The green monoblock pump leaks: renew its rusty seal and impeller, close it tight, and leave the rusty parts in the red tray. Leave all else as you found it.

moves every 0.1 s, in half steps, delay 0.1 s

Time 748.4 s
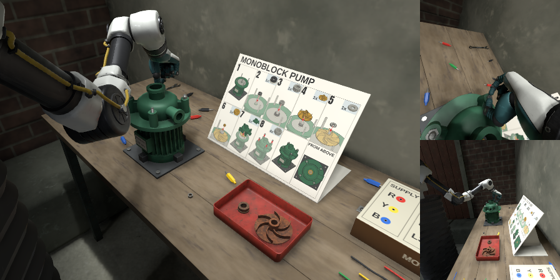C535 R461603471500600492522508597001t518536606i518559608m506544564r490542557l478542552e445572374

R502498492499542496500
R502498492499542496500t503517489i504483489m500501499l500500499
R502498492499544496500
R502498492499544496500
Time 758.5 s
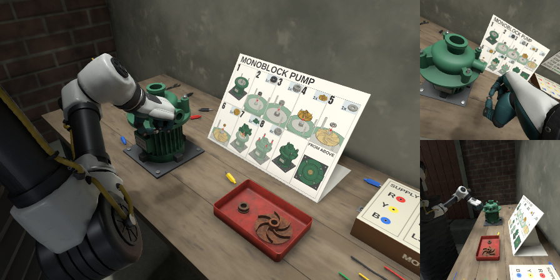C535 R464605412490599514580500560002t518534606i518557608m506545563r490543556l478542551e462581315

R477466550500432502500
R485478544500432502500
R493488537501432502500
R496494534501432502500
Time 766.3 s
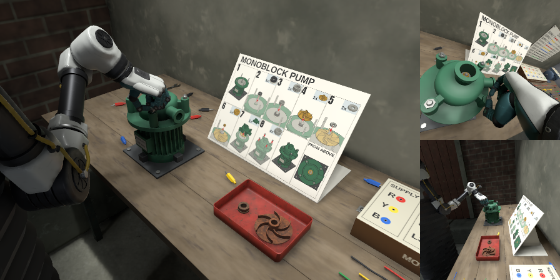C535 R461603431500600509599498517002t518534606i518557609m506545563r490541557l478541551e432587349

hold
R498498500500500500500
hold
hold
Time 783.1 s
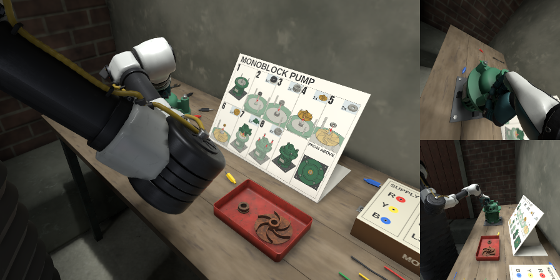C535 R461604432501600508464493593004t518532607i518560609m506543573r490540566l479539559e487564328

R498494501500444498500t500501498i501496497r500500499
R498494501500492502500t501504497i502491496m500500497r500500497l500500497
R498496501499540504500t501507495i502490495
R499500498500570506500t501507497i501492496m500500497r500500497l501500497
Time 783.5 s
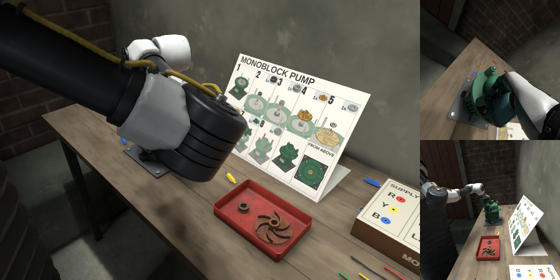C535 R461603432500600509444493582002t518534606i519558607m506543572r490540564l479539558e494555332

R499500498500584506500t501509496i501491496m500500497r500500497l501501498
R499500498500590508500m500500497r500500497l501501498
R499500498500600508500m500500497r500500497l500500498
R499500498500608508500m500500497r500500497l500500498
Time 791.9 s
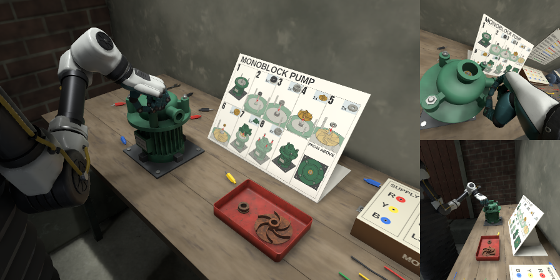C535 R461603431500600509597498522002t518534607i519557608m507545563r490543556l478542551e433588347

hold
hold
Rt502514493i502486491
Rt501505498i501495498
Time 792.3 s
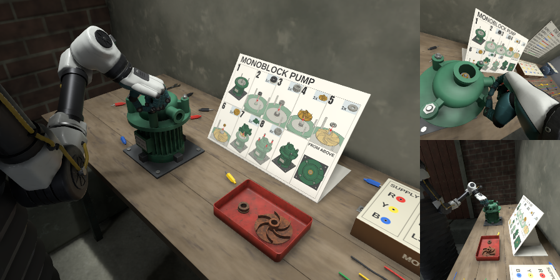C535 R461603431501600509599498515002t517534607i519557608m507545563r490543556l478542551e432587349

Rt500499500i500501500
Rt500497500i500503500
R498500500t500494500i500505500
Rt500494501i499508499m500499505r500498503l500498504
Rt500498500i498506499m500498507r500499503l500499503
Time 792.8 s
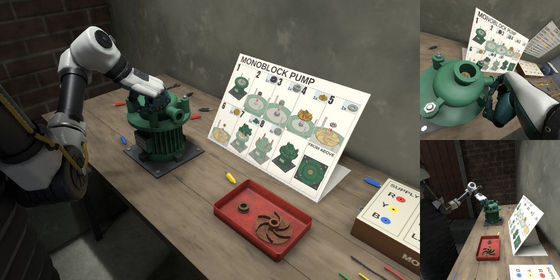C535 R461604431500600508599499515006t517531607i519560609m507545563r490543556l478542551e432587349

Rt500501500i498502500m500498507r500498506l501498506
R498496500500496500500i499499500m500500506r500499504
R498494500500476498500l500500503
R500494500501452496500m500501503r500500502l500500502
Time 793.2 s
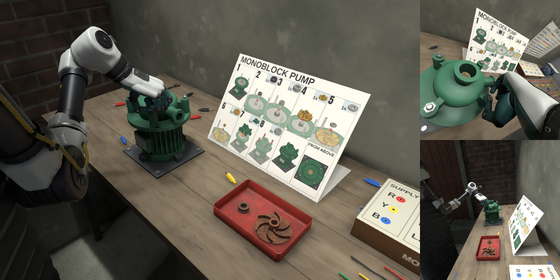C535 R461604431500600508599499516009t517529607i517565608m507543571r490541562l479539557e432587349

R500494500501432494500r500500502l500500502
R500494500500420492500r500500502
R498496500500414492500r500500502
R498496500500412494500
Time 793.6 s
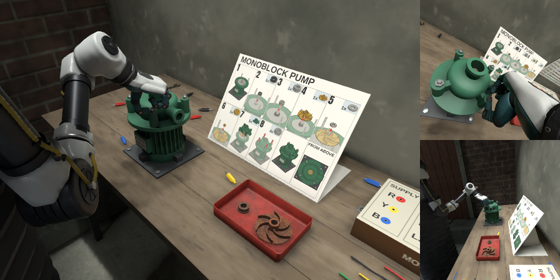C535 R461603432501600508581495558009t517530607i518564608m507544574r490541564l478539559e441588339

R498496501501412494500r500499501
R498496501501416494500
R496498501501426494500
R496496501501438496500
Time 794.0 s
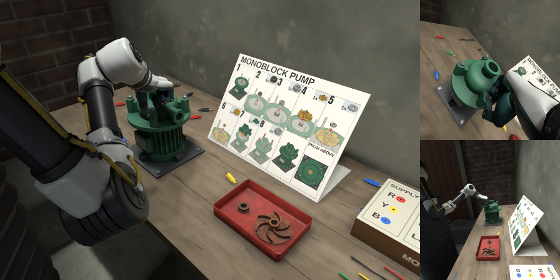C535 R461603432501600508531492595009t517530607i518564608m507544574r490540566l478539559e465581328

R496496501500462498500
hold
hold
hold
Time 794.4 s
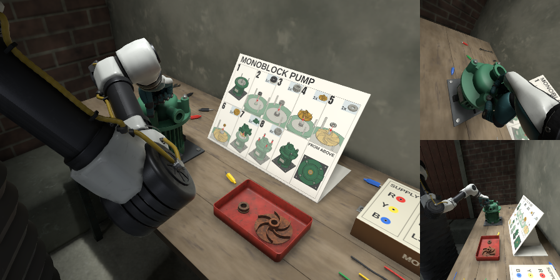C535 R461603432501600509502491600009t517530607i518564608m507544574r490540566l478539559e478572326

hold
hold
hold
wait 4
R498500501500510502500
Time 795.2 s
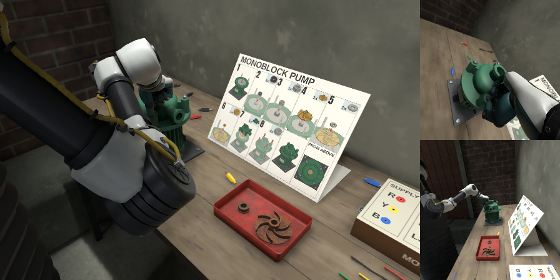C535 R461603432500600509502491600009t517530607i518564608m507544574r490540566l478539559e478572326

R498502501500522502500
R496502501500528502500
R496500499500526502500
R498498500500516502500
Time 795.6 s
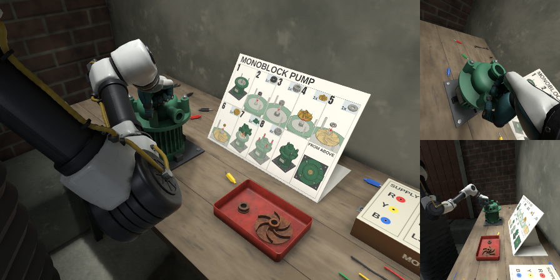C535 R461604432500600509515491598009t517530607i518564608m507544574r490540566l478539559e472577327

hold
hold
hold
Rt500505499i501495500
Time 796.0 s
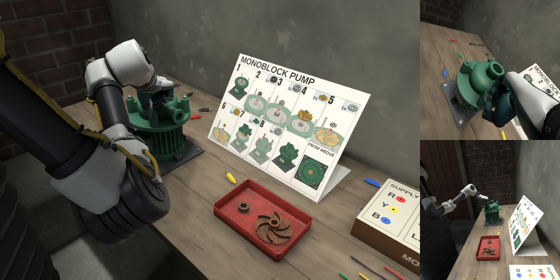C535 R461604432500600509522491597009t517530607i518564608m507544574r490540566l478539559e469578327

hold
Rt500504500i500495500
Rt500499500i500495500
R498498501t500497500i500495500
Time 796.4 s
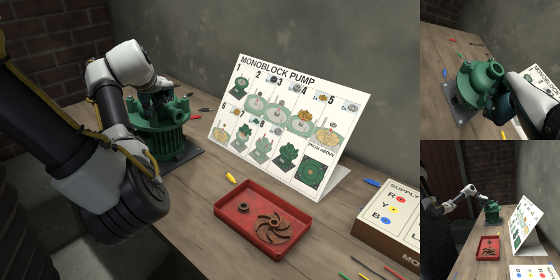C535 R461604432500600509522492597003t517533606i518559608m507544574r490540566l478539559e469579327

Rt501501498i501497498
Rt501509495i502492494m500500497r500501498l501500498
Rt502515492i503487491r500500497
R496498499500502500500t502516491i503485490m500500497r500500497l501500497
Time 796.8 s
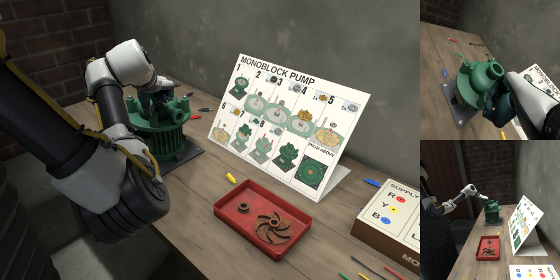C535 R461604432500600509522492597002t518533606i519557607m507544574r490540565l479539559e469579327

R496498499500512500500t502517491i504483490m500500497r500500497
R498498500500522500500m500500497r500500497l500500498
R498498500500532502500i504483489m500500497r500500497l500500498
R498500500499540504500m500500497r500500497l500501498
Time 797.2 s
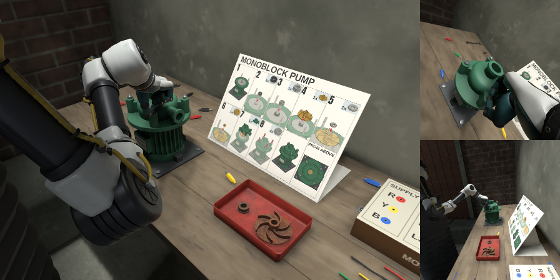C535 R461604432500600509530492595002t517534606i518557608m507544569r490540561l479539556e465581328

R498500500499544504500
R499500498500544502500m500500497r500501497l500501498
R499500498500544502500
R499500498500542502500
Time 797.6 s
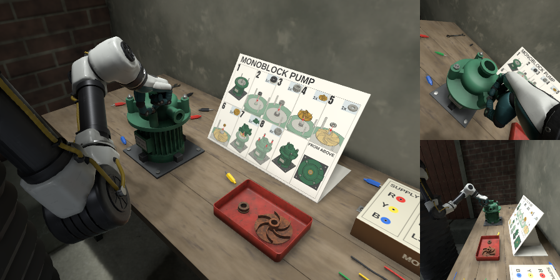C535 R461603432500600508557493582002t516534607i518557608m507544566r491540558l479540553e452586333

R499500498501542502500t505517490m500501498r499501499l500501499
R499500498501540502500
R499500498500532502500
R498498500500490500500r500502499l500500499
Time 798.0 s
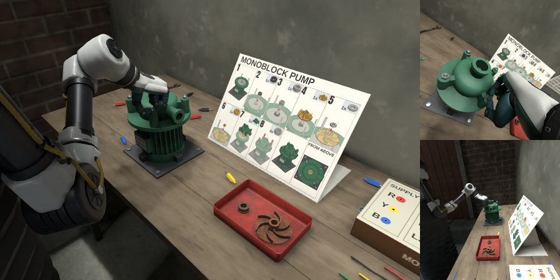C535 R461603432500600509579494562002t515534607i518557608m507545563r490541557l478541552e442588338

hold
hold
hold
hold
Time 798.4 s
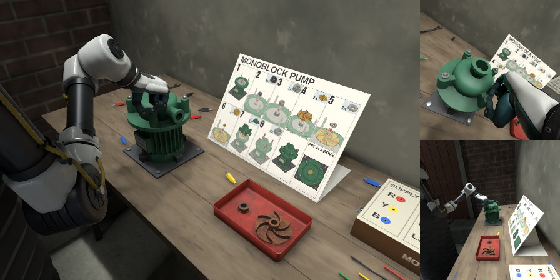C535 R461603432500600509576494565002t516534607i518557608m507545563r490543556l478541551e443588337

R499498498500512500500
R497500497500522500500
R497500497500528500500
R497500497500532502500
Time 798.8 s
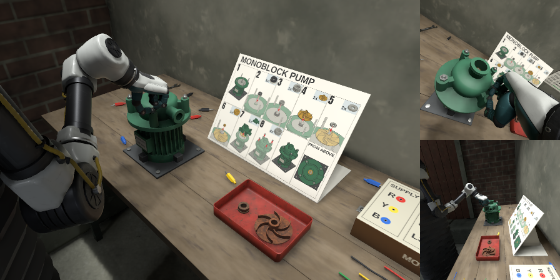C535 R461603432500600509580494559002t515534607i518557608m507545563r490543556l478541551e441588339

R499500496500534502500
R499500496500534502500
R497500495500526502500t508518489i504483489
R497502495500518502500
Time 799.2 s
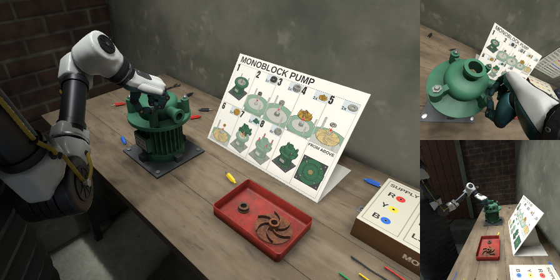C535 R461603432501600509592495540002t513534607i518558608m507545563r490543556l478541551e435588343

R499502496500514502500
R500502494500512502500
R498502493500512500500
R498502493500514500500
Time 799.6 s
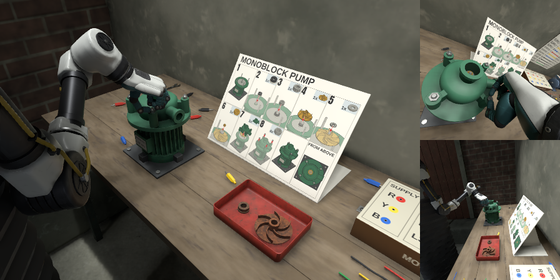C535 R461603432501600509595497531002t513534607i518558609m507545563r490543556l478541551e434588346

R498502493500514502500
R499496498500500500500
hold
hold
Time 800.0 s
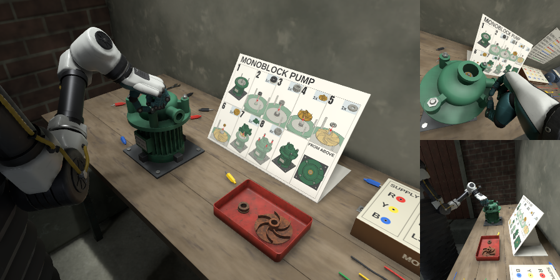C535 R461603432501600509597497526003t514534607i518558609m507545563r490543556l478541551e433588347

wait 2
Rt508518490i504484490
Rt504509496i502492496
Rt499500500i500501500
Rt499497500i500502500
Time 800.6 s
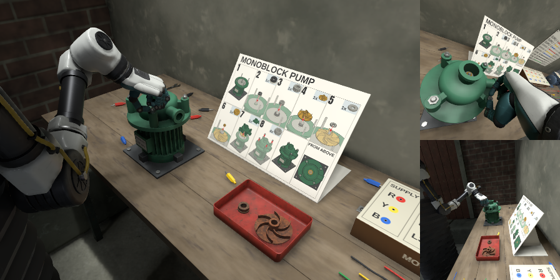C535 R461603432501600509596497527003t516533607i518558609m507545563r490543556l478541551e433588347

Rt499495501i499505500
Rt500493500i499508499m500499503r500498502l500499502
Rt502498499i499505499m500499507r500499504l500499503
Rm500498507r500498507l501497504
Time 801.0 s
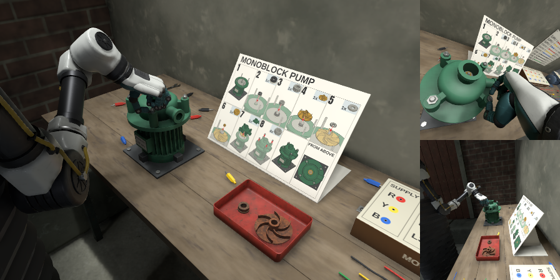C535 R461603432501600509596497527010t515528607i518563609m507544564r490543556l478541551e433588347

Rt502502500i500499500m499500508l501499505
R496482499t501502500i500497499r500499506l501499505
R496462499t501504499i501495498m500501500r500500501l500501502
R498450510500484500500t501501500i500500499m500500501r500500502l500500502
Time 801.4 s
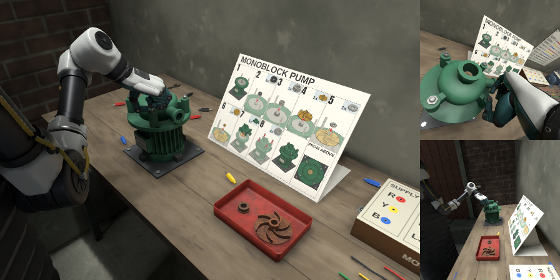C535 R461602432501600509596497526009t517529607i518564608m506543573r490541564l479539557e433588347

R498452524500462500500i500501500
R499456539498444501500m500500502
R501462548498434501500t500499500r500500501
R501468556497432503500
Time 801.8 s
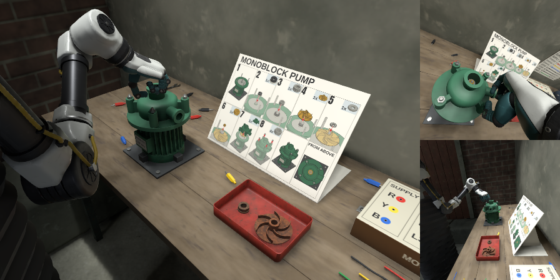C535 R460593436498600508587497549008t518530607i518564607m506543574r490541565l478539559e438586351

R500474560495432503500
R499482564493430502500
R499490564494432500500
R499496564496432501500
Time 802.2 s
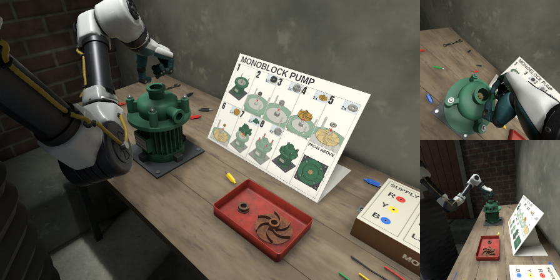C535 R461588449494600502553502585009t518530606i518564607m506543574r490541566l478539559e451580358

R500504560496432501500
R501510556496432501500
R502516552498432500500
R501524548498430500500
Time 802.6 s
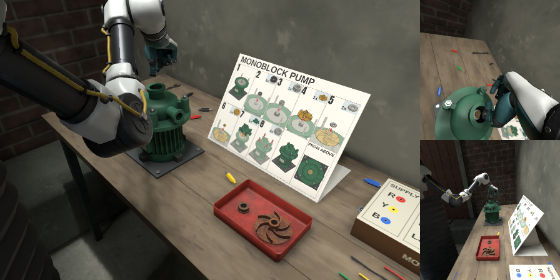C535 R461589461495600494505506600009t518530606i518564607m506543574r490541566l478539559e458572367

R500530541498432500500
R501536531500442500500
R499540520502458500500
R498540508502476500500
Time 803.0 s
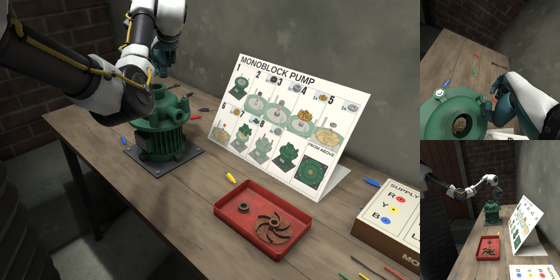C535 R462596471499600491459508591009t518530606i518564607m506543574r490541566l478539559e458564378

R498532501
R499520498500498498500
hold
hold
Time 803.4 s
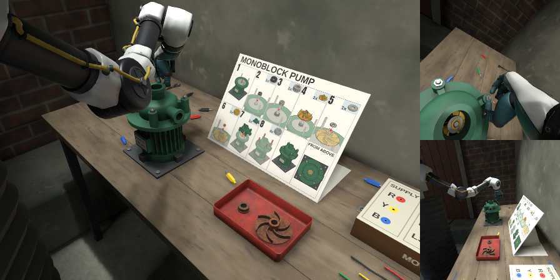C535 R462603472500600491449508586009t518530606i518564607m506543574r490541566l478539559e456562381

hold
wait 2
R497494495
hold
hold
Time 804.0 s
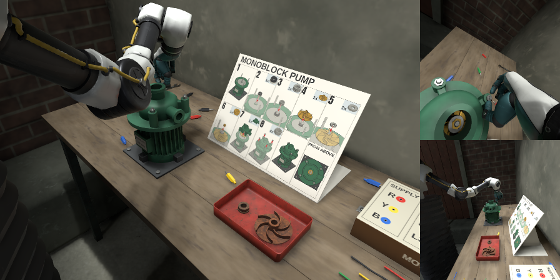C535 R462604472500600491449508586009t518530606i518564607m506543574r490541566l478539559e456563380

Rt500501500i500499500
Rt500505500i500496500
hold
Ri501495500
Rt500502500i501495500
Rt500497500
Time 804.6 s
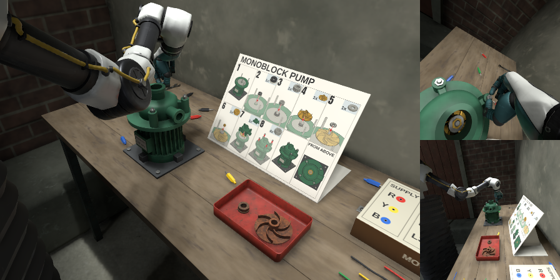C535 R462604472500600491449508586003t518534607i518560608m506543574r490541566l478539559e456563380

Rt500498499i500499499
Rt501506496i501493496m500500498r500500498l501500499
Rt501513493i502488492m500500497r500500497l501500497
Rt502516491i503485490m500500497r500500497
